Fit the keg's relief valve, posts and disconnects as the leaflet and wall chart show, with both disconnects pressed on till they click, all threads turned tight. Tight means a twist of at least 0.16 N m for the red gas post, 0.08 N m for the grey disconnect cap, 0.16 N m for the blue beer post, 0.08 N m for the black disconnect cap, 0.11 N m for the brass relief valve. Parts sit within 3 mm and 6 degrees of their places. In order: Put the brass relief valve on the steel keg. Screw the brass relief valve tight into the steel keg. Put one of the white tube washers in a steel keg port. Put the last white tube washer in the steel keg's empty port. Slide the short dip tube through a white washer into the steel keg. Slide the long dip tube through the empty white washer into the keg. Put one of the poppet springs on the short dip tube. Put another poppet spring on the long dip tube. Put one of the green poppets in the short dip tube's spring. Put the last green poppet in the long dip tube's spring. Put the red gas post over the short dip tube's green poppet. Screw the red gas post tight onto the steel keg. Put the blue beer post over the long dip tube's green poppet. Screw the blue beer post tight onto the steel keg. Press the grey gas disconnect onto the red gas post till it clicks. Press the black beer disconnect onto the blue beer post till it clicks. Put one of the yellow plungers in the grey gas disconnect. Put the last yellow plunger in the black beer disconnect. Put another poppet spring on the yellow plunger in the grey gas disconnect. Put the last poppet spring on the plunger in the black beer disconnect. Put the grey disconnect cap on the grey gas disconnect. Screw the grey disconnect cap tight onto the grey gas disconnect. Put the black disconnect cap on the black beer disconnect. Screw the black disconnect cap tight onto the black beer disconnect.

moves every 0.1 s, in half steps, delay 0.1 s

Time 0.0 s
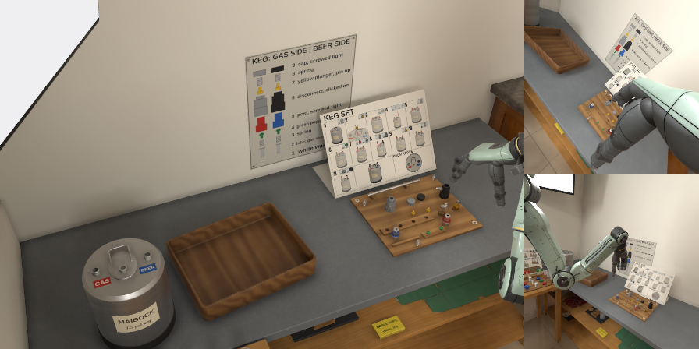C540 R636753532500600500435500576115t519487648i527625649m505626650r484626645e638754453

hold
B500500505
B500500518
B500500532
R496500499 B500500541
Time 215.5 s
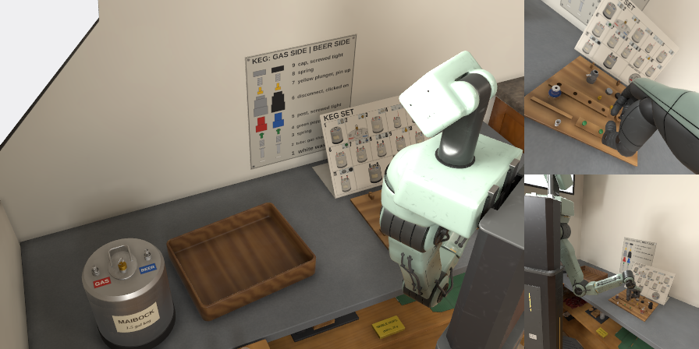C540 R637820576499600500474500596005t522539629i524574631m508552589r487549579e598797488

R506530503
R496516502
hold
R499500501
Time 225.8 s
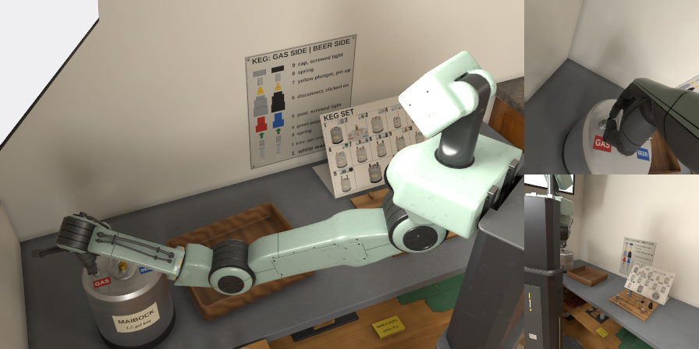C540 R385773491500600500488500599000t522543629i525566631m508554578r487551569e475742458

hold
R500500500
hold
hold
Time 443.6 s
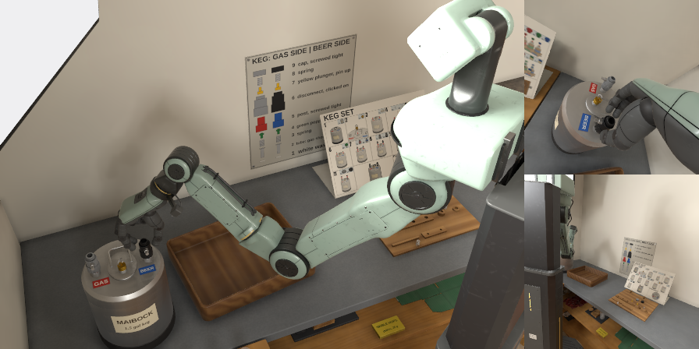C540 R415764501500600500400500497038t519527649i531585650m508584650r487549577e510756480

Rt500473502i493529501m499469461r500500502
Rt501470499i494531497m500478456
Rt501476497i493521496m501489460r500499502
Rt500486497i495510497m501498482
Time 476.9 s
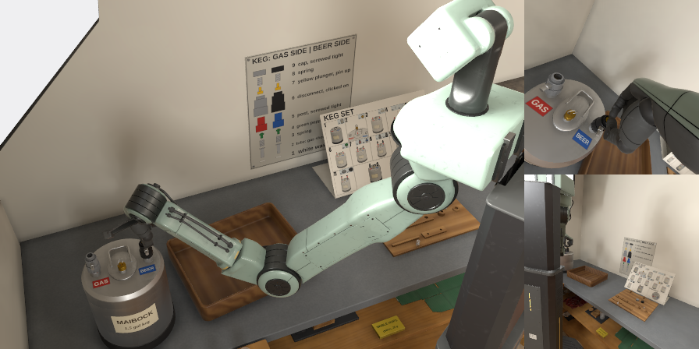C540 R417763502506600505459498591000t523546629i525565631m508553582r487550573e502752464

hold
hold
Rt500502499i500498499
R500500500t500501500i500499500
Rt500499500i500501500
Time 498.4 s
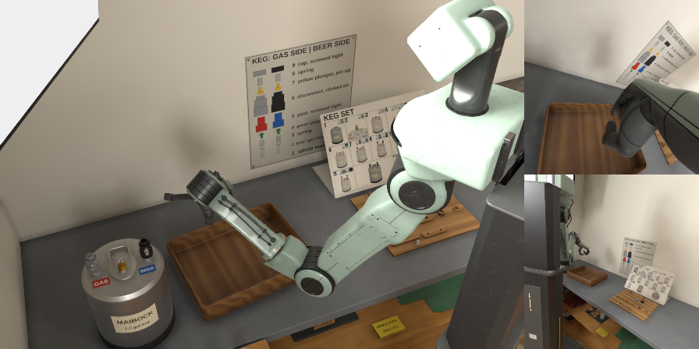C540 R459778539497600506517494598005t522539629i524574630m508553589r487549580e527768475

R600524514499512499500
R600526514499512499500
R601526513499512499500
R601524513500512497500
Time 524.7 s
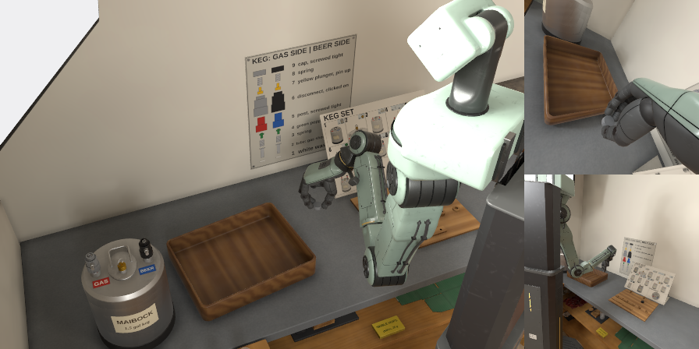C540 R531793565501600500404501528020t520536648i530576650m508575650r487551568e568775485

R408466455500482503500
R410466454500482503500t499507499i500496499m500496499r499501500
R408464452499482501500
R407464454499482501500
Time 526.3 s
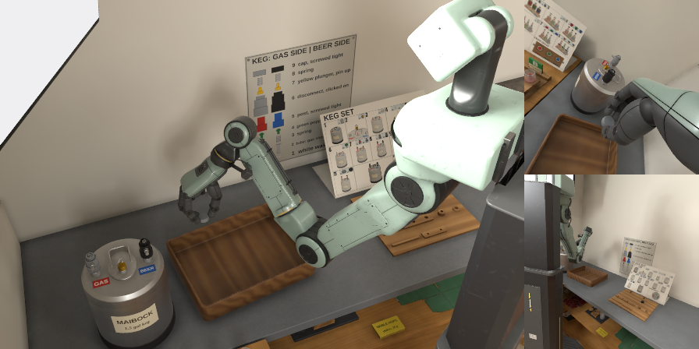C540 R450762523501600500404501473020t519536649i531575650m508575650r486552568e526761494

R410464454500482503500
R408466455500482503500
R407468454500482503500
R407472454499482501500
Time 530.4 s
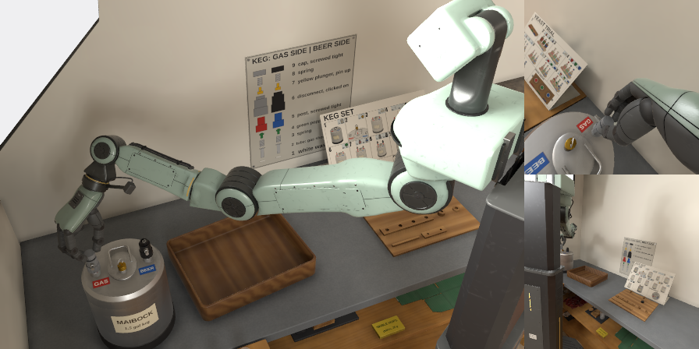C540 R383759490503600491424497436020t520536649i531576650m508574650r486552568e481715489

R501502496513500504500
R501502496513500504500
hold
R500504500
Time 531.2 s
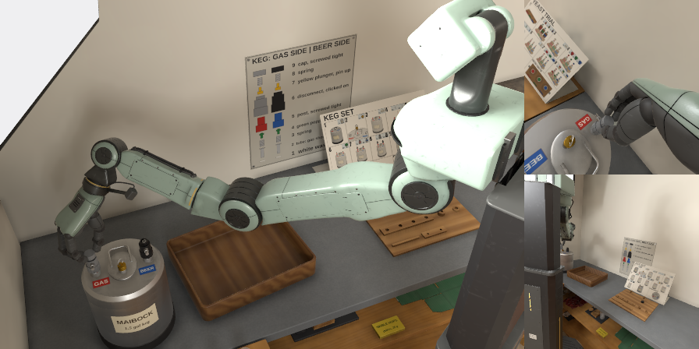C540 R383759490500600500424500435020t519536649i531575650m509574650r486552568e483720486

R500502500500548500500t502513496i499494498
R501502499500554500500
R499502499500560500500
R499504499501568499500m500495498
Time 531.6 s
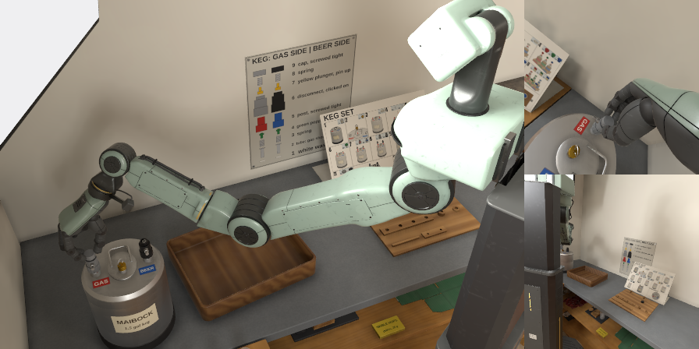C540 R384759490500600499406500465019t519536648i531575649m508574650r486552568e487729482

R499502499501572499500t502513497
R499502499501574501500
R499502499501576501500
R499502499501578499500
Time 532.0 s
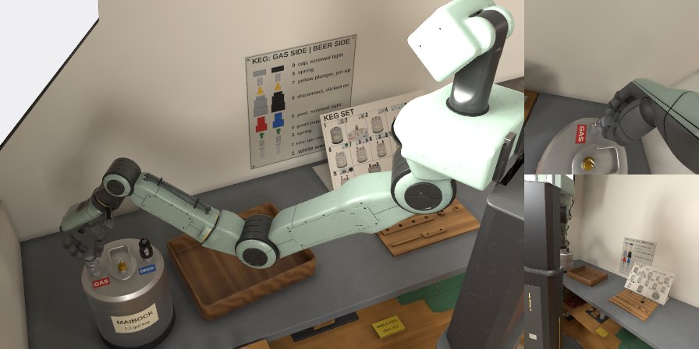C540 R384759490500600499402500520019t519536648i531575649m508573650r486552568e490738474

R497502500501578499500
R496502499501578499500
R496502499503576500500
R497502500504574498500
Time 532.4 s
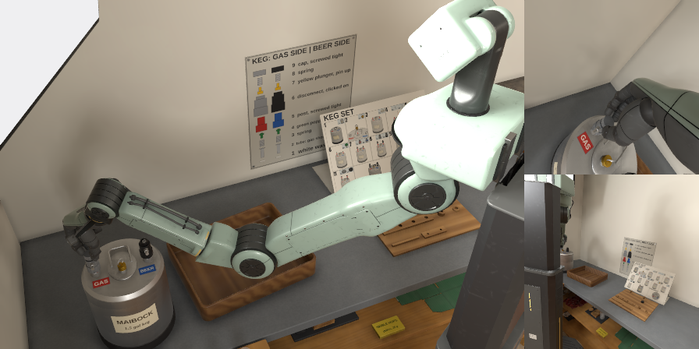C540 R384759490500600499435501576019t518535649i531574649m508573649r486552568e486735463

R497502500501570499500
R497502500501558499500
R497500500501546499500
R497500500501542499500
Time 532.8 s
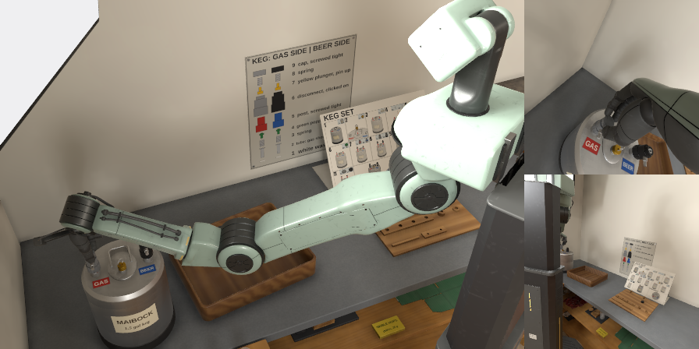C540 R384759490500600499472501596019t518535649i531574649m508573650r486552568e480726459

R496502502501542499500t504512497m500497499
R497502500500532500500t502506499i499498500m500499500
R497500500500516500500t501500500i500501500m500499500
R497500500500506500500t500499500m500500499
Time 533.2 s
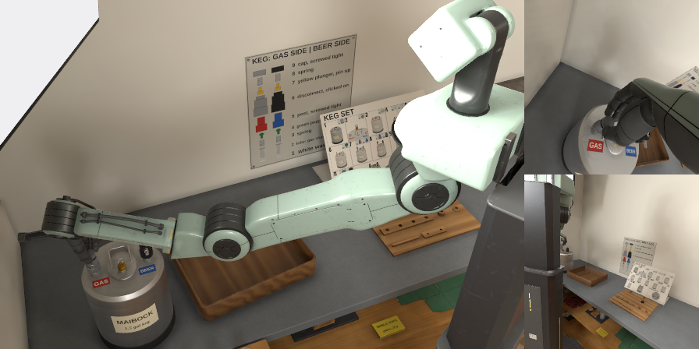C540 R384759490500600500498500600021t518535649i530575649m508574650r486552568e474711458

R497502500t500499500i500501500m500501500
R497502500500488500500i500501500m500501500
R497500500500472500500t500499500i500502500m500502500
R500500500500462500500t501497500i500503500m500503500
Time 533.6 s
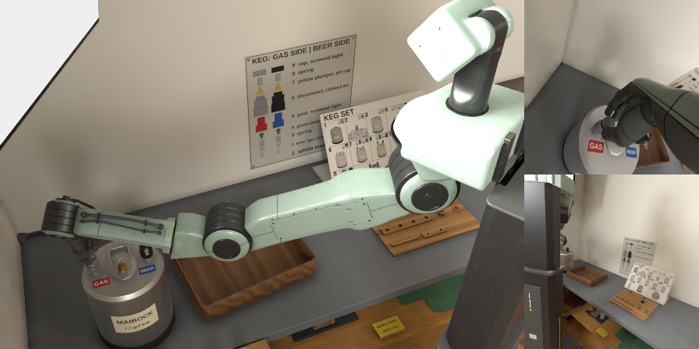C540 R383760490500600500492500600024t518533649i531576649m508576650r486552568e474713458

R501500501500460500500t501496500i500502500m500503500
R501502501500460500500t500498500
R500500500500450500500t501500500i500501501m500503500r500498505
R500500500500436500500t501501500m500502500r501497508
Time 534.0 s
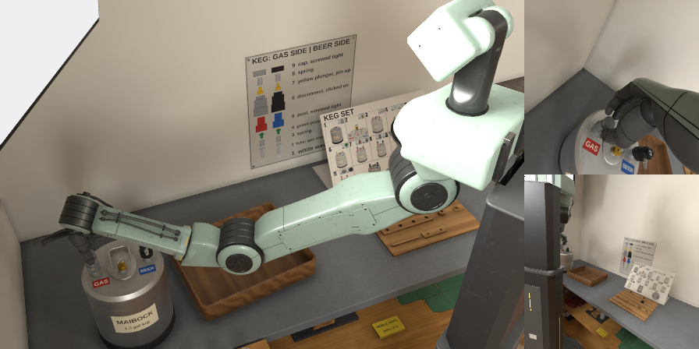C540 R383760490501600500456500590030t518530649i531579650m508579650r486551569e482729460

R501500501499430501500t501501500i500502500r501497508
R501500501499426501500i500501500r500499506
R500500503499424501500t500501500r500500504
R499500501497424500500
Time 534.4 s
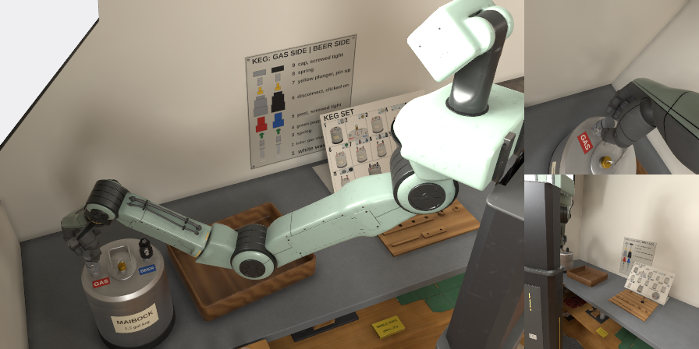C540 R383759490500600501418500558031t519531649i531580650m508581650r486549577e488737465

R500502500497424500500
R500500500497424500500r500500501
R500500503497426500500
R500498503497426500500
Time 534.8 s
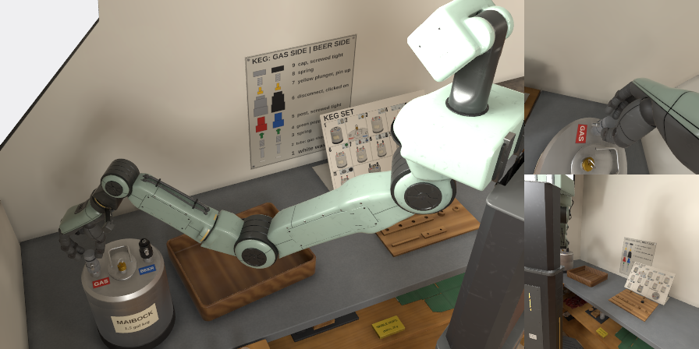C540 R383760490501600501400501495030t519531649i531580650m508581650r487549580e489736476

R500500500497430500500
R500498500497436500500
R500500500497442500500
R500498500497446500500
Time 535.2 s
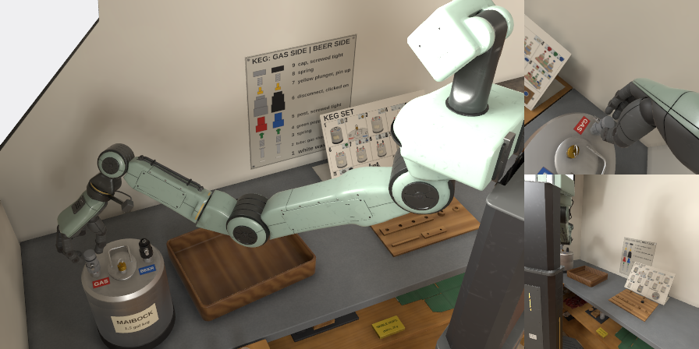C540 R383760490500600501412500452030t519531649i531580650m508581650r487549580e486729482

R501498501499458499500t500504500i500496500m500496500
R501498501499476499500t500501500i500495500m500495500
Ri500494500m500495500
R500500500500498500500i500494500m500495500
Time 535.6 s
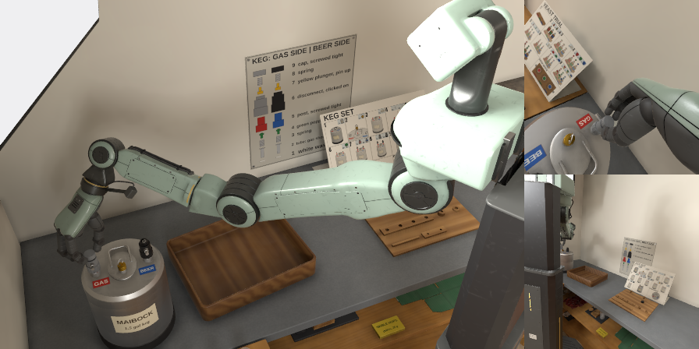C540 R383760490500600500428500430024t519532649i531576650m508576650r487549580e481717487

R500500500500510500500i500494500m500495500
R500500500500532500500i500500499m500495500
R500502500500546500500m500498500
R501500501500548500500t501507499i499495499m500498499r500500499
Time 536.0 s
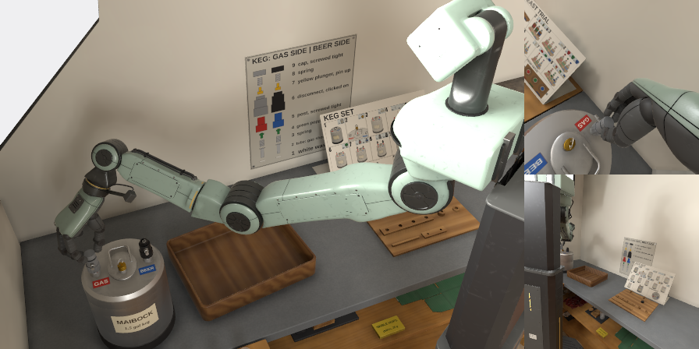C540 R383760490500600500418500443022t519531649i531574650m508572651r487549580e483722485

R501500501500554500500t501512498i499492499m500496498r500500496
R501500499500564500500t502515496i499490498m500494497
R501502499501572499500r500500496
R500502500501574499500m500494497r500500497
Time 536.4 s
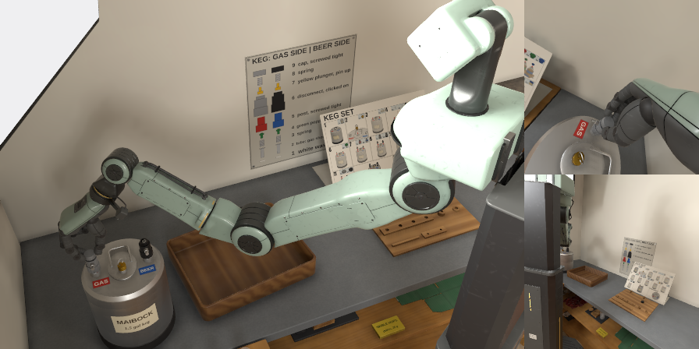C540 R383760490500600499400500492019t518534649i532572650m508572650r487549576e489736477

R500500497503574500500t503513497r500500497
R500500497503574500500r500501497
R500500497501576499500
R500500497501576499500r500501497
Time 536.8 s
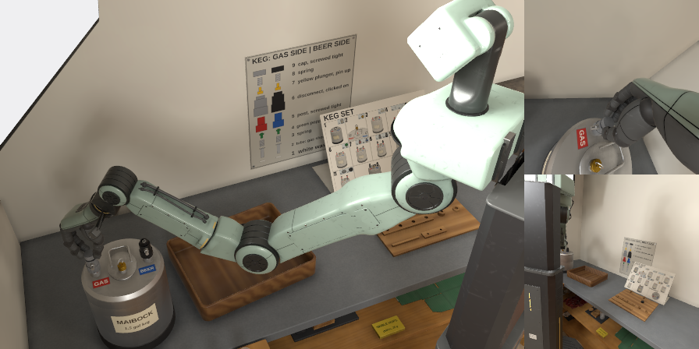C540 R383760490500600499409500542019t518534649i532572650m508572650r487549572e490739470

R500500497501576499500
R500500497503576497500t504513497r500501497
R498500496503570497500
R498500496501560499500
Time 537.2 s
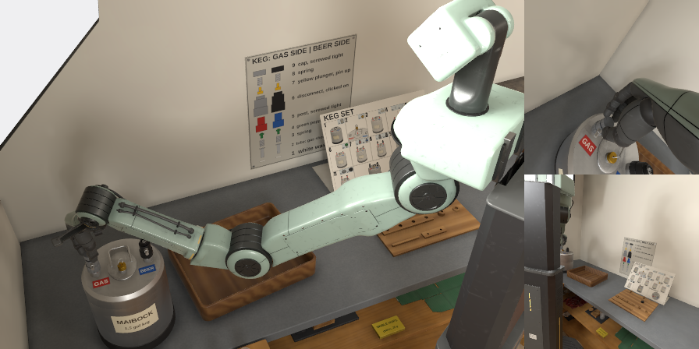C540 R383760490500600499447501585019t518534649i532572650m508572650r486551569e485733462

R498500496501554499500
R497500497501550499500t503511498i498494498m500496498r500501499
R497500497501534499500t501504499i499498499m500498499
R498500496501516499500t500499500i500501500m500501500r500500501
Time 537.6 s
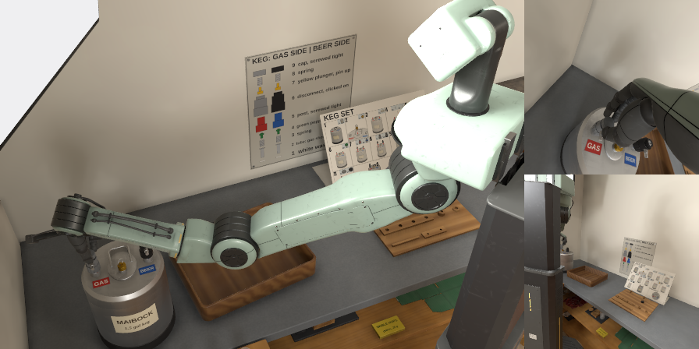C540 R383760490499600500485500599019t518533649i531572650m508572650r486552568e478720459

Rr500499501
R497500497499498499500t501499500i500501500
R499500499499480499500t501499500i500501500m500500499
R500500497501460499500t501497500i500503500m500502500
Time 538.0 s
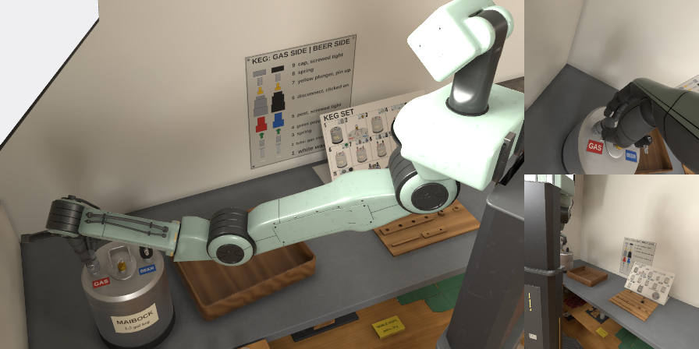C540 R383759490500600500487500599023t518532649i531574650m508574650r486551568e476717458

R500502497500450500500t501496500i500506500m500507500r500499503
R500502500500446500500t501497500i500507500m500508500r500499506
R500502503500438500500t501500500r500499507
R501500501499430499500t500502500i499502500m500501500r500499506
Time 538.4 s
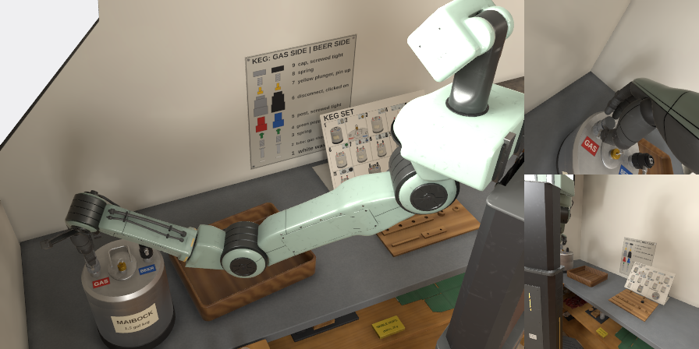C540 R383760490500600501443500582034t519528649i531581650m508582650r487550574e484732461

R501500501497426500500t500503500m500499500r500499505
R501500501499424501500m500498500
R500500503499424501500
R499500501497424500500r500500501
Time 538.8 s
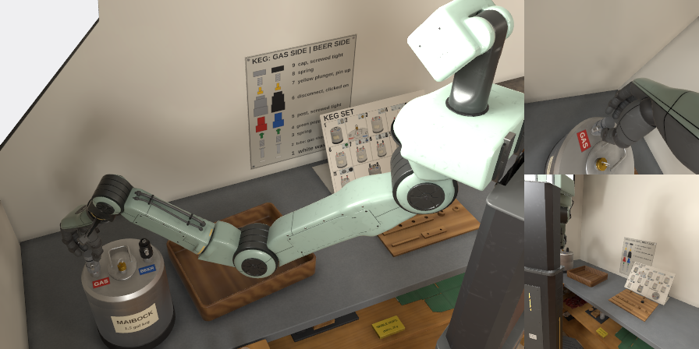C540 R383760490500600501410500544031t519531649i530581650m508581650r487549579e489738467

R500500500497426500500
R500500500497426500500
R499500501497426500500
R500500503497428500500
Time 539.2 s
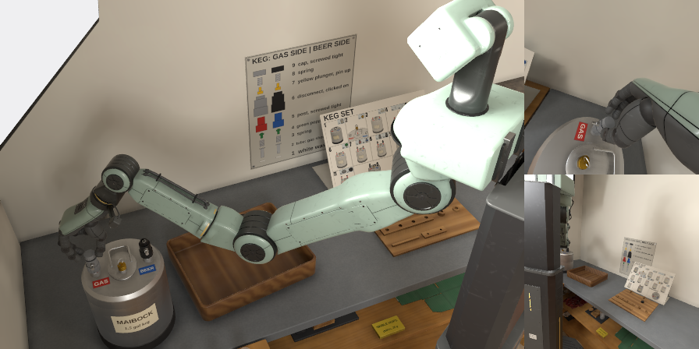C540 R383760490500600501401500488031t519531649i530581650m508581650r487549579e489736476

R500498503497436500500
R501498501497444500500
R501498499499446499500
R500500500499456499500t500503500i500495500m500496500
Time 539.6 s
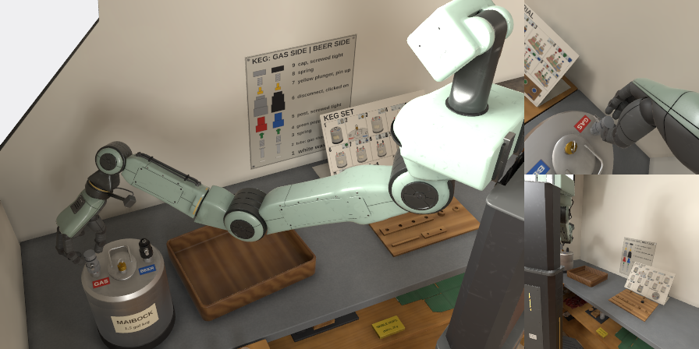C540 R383760490500600501421500439031t519531649i530581650m508581650r487549580e483722485

R501498501497476500500t500505500i500494500m500495500
R501500501499492499500t500505500i500493500m500495500
Rt500499500i500493500m500495500
R499500499500500500500i500498499m500495500
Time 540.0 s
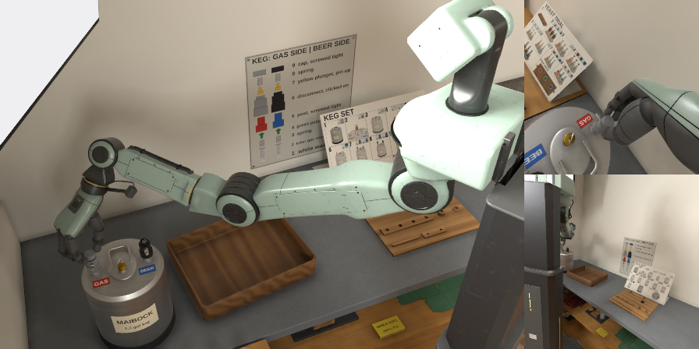C540 R383760490501600500429500430022t520534649i531576651m508575650r487549580e481717487

Rm500495500
Rt500506499i500495499m500499499
R501500501500512500500t501512498i499493499m500499499r500500497
R501500501500532500500t501513497m500498498r500500496
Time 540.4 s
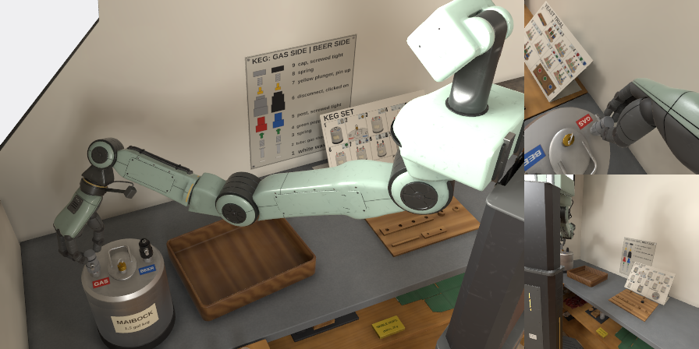C540 R383760490500600500428500431021t520533649i531574650m508573650r487549579e481716487

R501500499500544500500i499493498m500496498
R501500499500548500500t502512497i499492498r500500497
R500500500500556500500t502513497i499491497m500495498r500500497
R500500500500566500500r500500497
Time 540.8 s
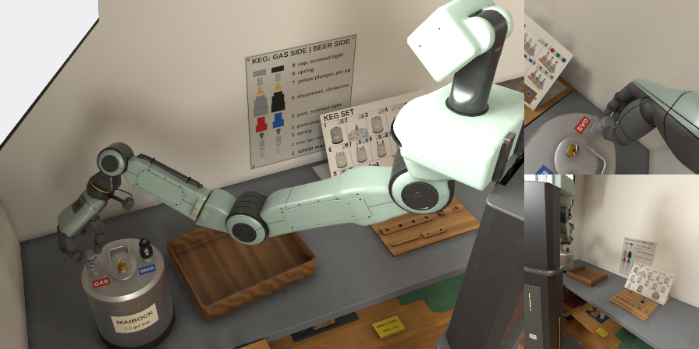C540 R383760490500600499409500459020t518535649i532573651m508573650r487549575e486728483

R500500497503570500500t503513497r500501497
R499500499503574500500t504514497r500501497
R499500499501576499500r500501497
R500500497501576499500
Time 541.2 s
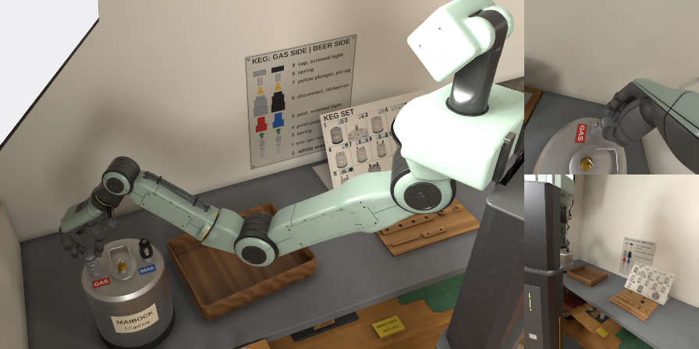C540 R383760490500600499401500514019t518534649i532572650m508573650r487550571e490737475

R500500497503576500500r500501498
R499500499503576500500
R499498499503574500500
R497498497501576499500r500501499
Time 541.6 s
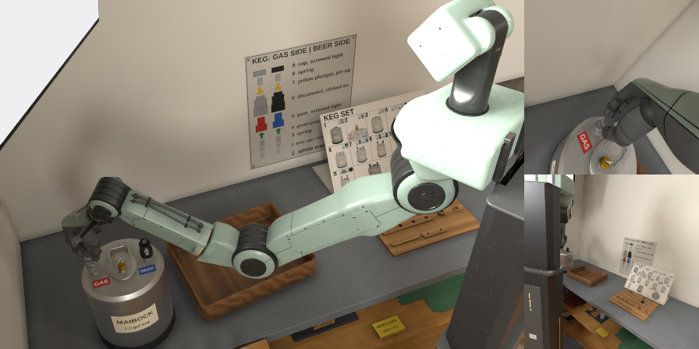C540 R384760490500600499430500571019t518534649i532572650m508573650r487551568e487736464

R497500497501572499500
R497498497503560500500
R497498497501554499500t505514496i498493498
R497498497501550499500t505511497i498494498
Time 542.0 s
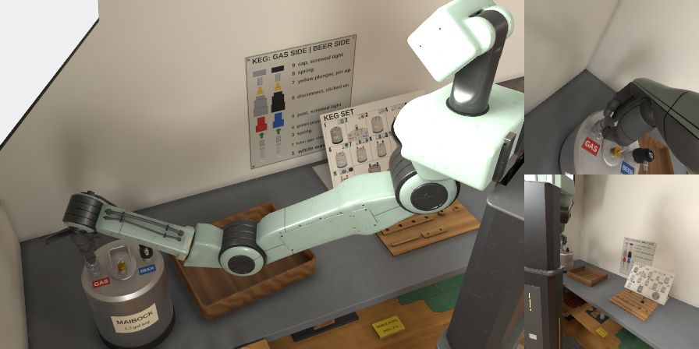C540 R384760490500600499472501596019t518534649i532572650m508573650r487552568e479724459

R499498499501534499500t502504499i499498499m500498499
R499500499501516499500t499500500i501500500m500500499
Rt500499500i501500500m500501500
R499498499500498500500i500501500m500501500
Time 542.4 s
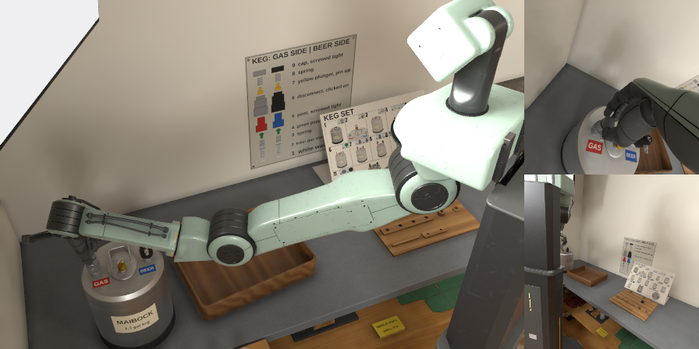C540 R384760490500600500489500599022t517533649i532573650m508574649r487552568e476717458

R499500499500480500500t501499500m500501500
R500500500500462500500t500498500i500503500m500502500
R500500500500452500500t500496500i500506500m500506500r500499503
R500500500500448500500t501498500i499506500m500507500r500498507
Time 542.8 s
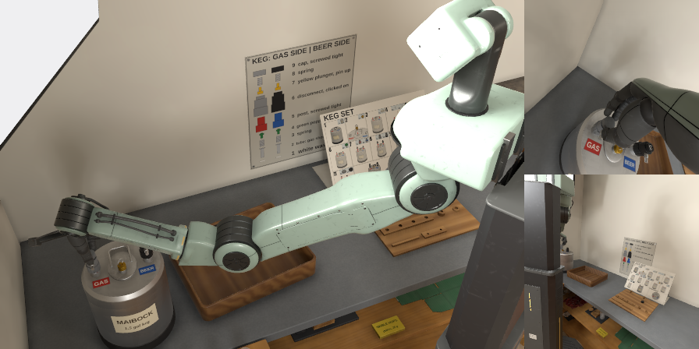C540 R383760490500600500465500594028t518530649i532577650m508578650r487551568e481726459

R501502501500438500500t501500500m500504500r500497508
R501502501499428499500t501502500r500498507
R501500501497424500500t501502500m500499500r500499505
R500500503499424501500
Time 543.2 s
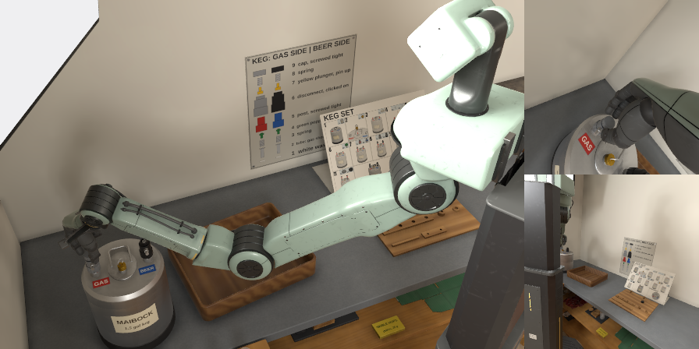C540 R383760490501600500427500568031t519531649i531580650m508582650r487548577e486735463

R500500503499426501500r500500502
R500500500497426500500
R500500500497424500500
R499500501497424500500
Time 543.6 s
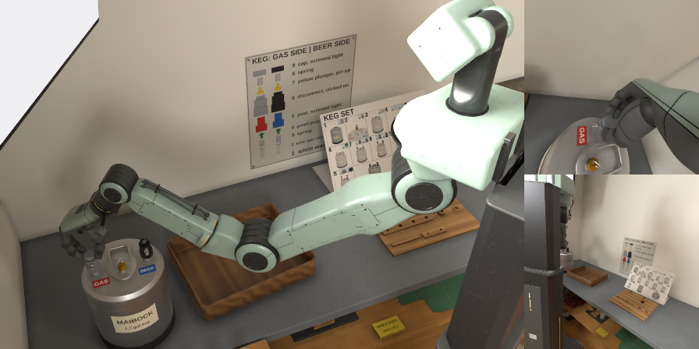C540 R383760490501600501400500509030t519531649i531581650m508581650r487548580e490738474

R500498503497426500500
R501498501497430500500
R500500500497436500500
R500500500497442500500
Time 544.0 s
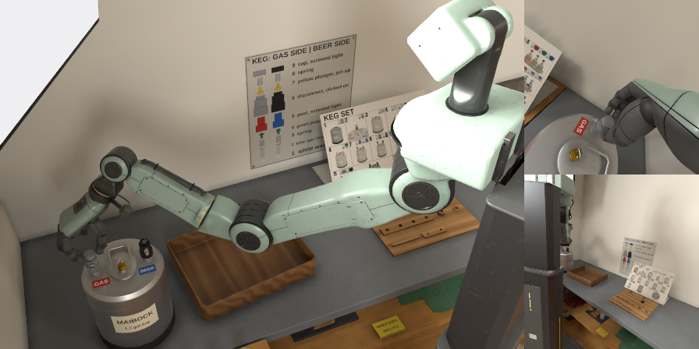C540 R383760490500600501408500462030t519531649i531581650m508581650r487548580e488732481

R500498500497446500500
R501498501499458499500t500504500i500495500m500497500
R501498501499478499500t500505500i500494500m500495500
R500500500499492499500t500505500i500494500m500495500
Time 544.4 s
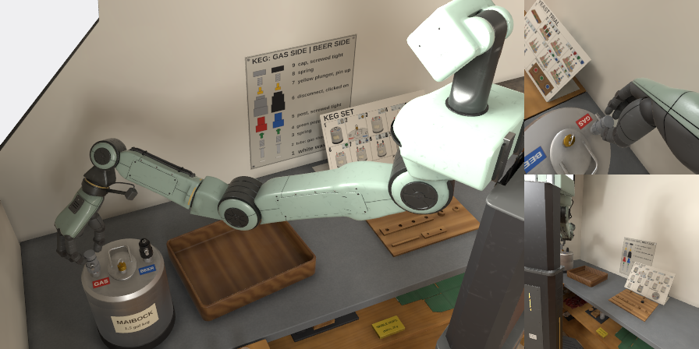C540 R383760490500600500428500431025t519534649i531577650m508578650r487548580e482718487

Rt500499500m500495500
R500500500500510500500i500499499m500495500
R500500500500532500500m500495500
R501500499500546500500t500503499i500497499m500500499
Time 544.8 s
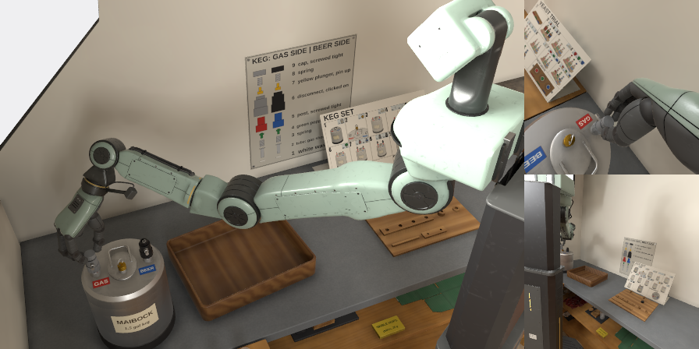C540 R383760490500600500421500439023t519532649i531576650m508573650r487548580e483722486

R503500500500548500500t501508498i499495499m500499499r500500499
R501500501500554500500t502513497i499493499m499496498r500500496
R500500500500564500500t502514497i499492498m499493498
R500500497501570499500r500500496
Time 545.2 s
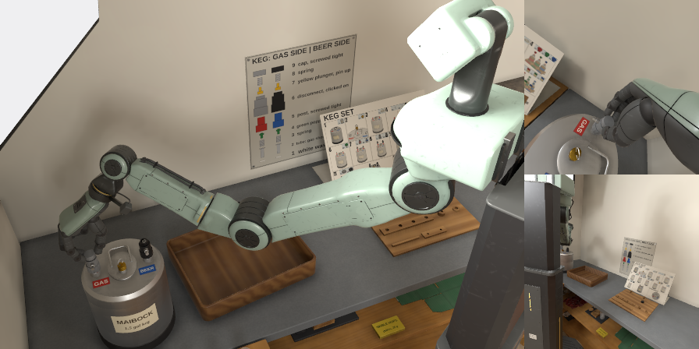C540 R383760490500600499404500471020t519535648i531574650m508573650r487548577e487731482

R499500499503574500500m500495498r500500497
R499500499503576500500r500500497
R500500497501576499500t503513497i498493498r500501497
R499500499501576499500
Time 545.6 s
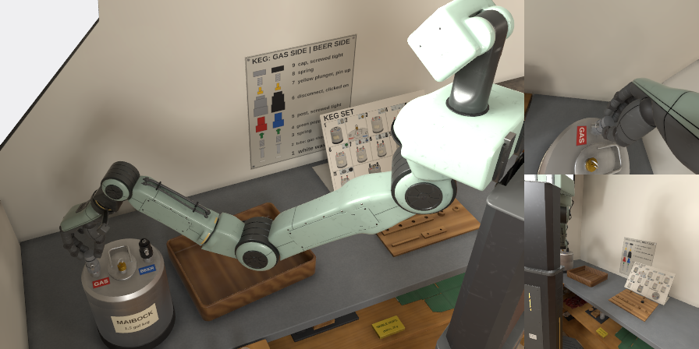C540 R384760490500600499404501529019t518535649i532573650m508573650r487548573e490738473

R499500499503574500500r500501497
R499500499503574500500
R499500499501576499500r500501497
R499500499501570499500
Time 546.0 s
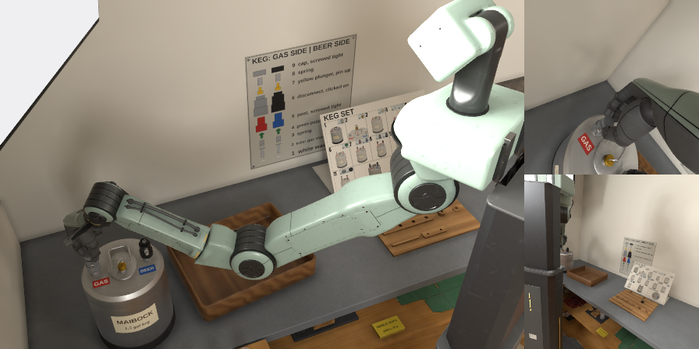C540 R384760490499600499436500577019t518535649i531573650m508573649r487550570e487736464

R497500497503560497500
R499500499503556497500r500502499
R499500499501550499500t503510498i499495499m500497499r500501499
R499500499501534499500t501503499i500498499m500499499r500499500
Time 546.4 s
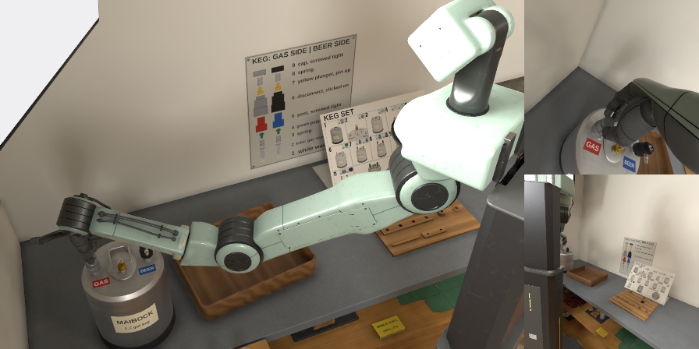C540 R384760490500600500482500598020t518534649i531573650m508573650r487552567e478721458

R499500499500516497500t500499500i500501500m500501500
Rr500499501
R499500499500496500500t501499500i500501500
R499500499500478500500i500501500m500501500
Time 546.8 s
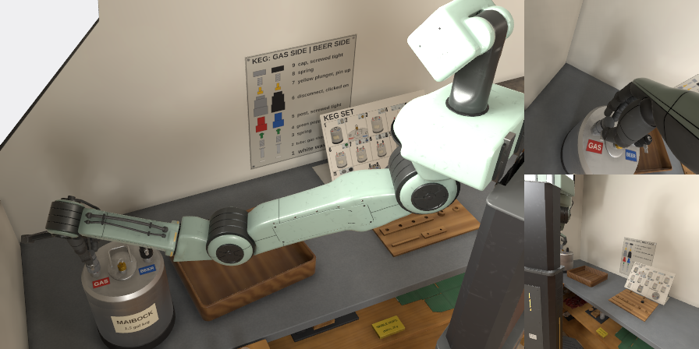C540 R383760490500600500489500599023t517533649i531575650m508574650r487550568e476717458

R500500500500458500500t501497500i500503500m500503500
R500500500500450500500t500496500i500504500m500505500
R501502501499444499500t500497500
R501502501499434499500t501500500i500504500m500503500r500499503
